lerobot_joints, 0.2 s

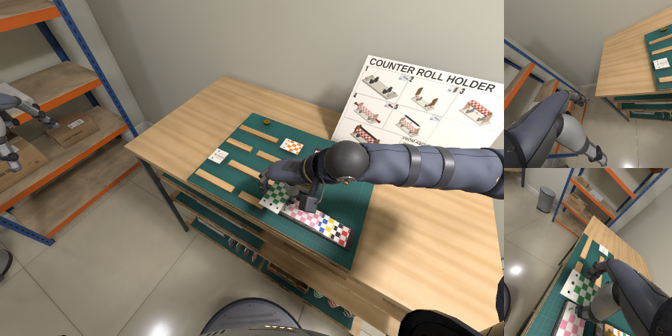R joints 77 55 -91 132 56 -53 34, 410 -89 91, 1 2 -100, 62 79 3, 51, tips 15 14 125, 24 80 125, 6 80 125, -10 42 56, -22 42 51. L joints 23 75 9 119 75 -93 25, 449 413 271, 0 0 -100, -100 0 0, 96, tips 15 12 123, 23 -106 124, 6 -106 125, -10 -40 67, -21 -39 60. Torso joints 714. Base. Head -3 51. Camera 126 -5 560, 63 -4 -78, -6 -100 0
{"right_j1.pos": 76.5, "right_j2.pos": 54.7, "right_j3.pos": -90.6, "right_j4.pos": 132.3, "right_j5.pos": 56.5, "right_j6.pos": -52.9, "right_j7.pos": 33.5, "right_grip.pos": 54, "right_thumb_x.pos": 14.7, "right_thumb_y.pos": 13.6, "right_thumb_z.pos": 124.5, "right_index_x.pos": 23.9, "right_index_y.pos": 80.0, "right_index_z.pos": 125.2, "right_middle_x.pos": 6.0, "right_middle_y.pos": 80.2, "right_middle_z.pos": 125.2, "right_ring_x.pos": -9.9, "right_ring_y.pos": 42.2, "right_ring_z.pos": 56.1, "right_little_x.pos": -22.0, "right_little_y.pos": 41.7, "right_little_z.pos": 50.7, "left_j1.pos": 22.9, "left_j2.pos": 74.8, "left_j3.pos": 9.5, "left_j4.pos": 119.0, "left_j5.pos": 74.6, "left_j6.pos": -92.9, "left_j7.pos": 25.5, "left_grip.pos": 100, "left_thumb_x.pos": 15.1, "left_thumb_y.pos": 12.3, "left_thumb_z.pos": 123.0, "left_index_x.pos": 23.2, "left_index_y.pos": -105.6, "left_index_z.pos": 124.3, "left_middle_x.pos": 5.9, "left_middle_y.pos": -106.2, "left_middle_z.pos": 125.3, "left_ring_x.pos": -9.9, "left_ring_y.pos": -40.0, "left_ring_z.pos": 66.5, "left_little_x.pos": -21.0, "left_little_y.pos": -39.1, "left_little_z.pos": 60.0, "t1.pos": 713.9, "forward.pos": 0.0, "left.pos": 0.0, "turn_left.pos": 0.0, "pan.pos": -3.4, "tilt.pos": 51.1}

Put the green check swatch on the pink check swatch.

{"right_j1.pos": 71.7, "right_j2.pos": 53.2, "right_j3.pos": -87.6, "right_j4.pos": 139.2, "right_j5.pos": 39.5, "right_j6.pos": -70.8, "right_j7.pos": 63.7, "right_grip.pos": 38, "right_thumb_x.pos": 15.7, "right_thumb_y.pos": 25.3, "right_thumb_z.pos": 123.4, "right_index_x.pos": 23.5, "right_index_y.pos": 74.2, "right_index_z.pos": 124.5, "right_middle_x.pos": 6.6, "right_middle_y.pos": 74.6, "right_middle_z.pos": 124.2, "right_ring_x.pos": -10.0, "right_ring_y.pos": 42.0, "right_ring_z.pos": 56.3, "right_little_x.pos": -21.6, "right_little_y.pos": 41.8, "right_little_z.pos": 50.6, "left_j1.pos": 22.9, "left_j2.pos": 74.8, "left_j3.pos": 9.4, "left_j4.pos": 118.9, "left_j5.pos": 74.5, "left_j6.pos": -92.8, "left_j7.pos": 25.4, "left_grip.pos": 100, "left_thumb_x.pos": 15.0, "left_thumb_y.pos": 12.0, "left_thumb_z.pos": 123.1, "left_index_x.pos": 22.6, "left_index_y.pos": -105.6, "left_index_z.pos": 124.2, "left_middle_x.pos": 5.5, "left_middle_y.pos": -106.2, "left_middle_z.pos": 125.3, "left_ring_x.pos": -9.9, "left_ring_y.pos": -40.2, "left_ring_z.pos": 66.3, "left_little_x.pos": -21.4, "left_little_y.pos": -39.2, "left_little_z.pos": 60.2, "t1.pos": 714.0, "forward.pos": 0.0, "left.pos": 0.0, "turn_left.pos": 0.0, "pan.pos": -3.3, "tilt.pos": 51.1}
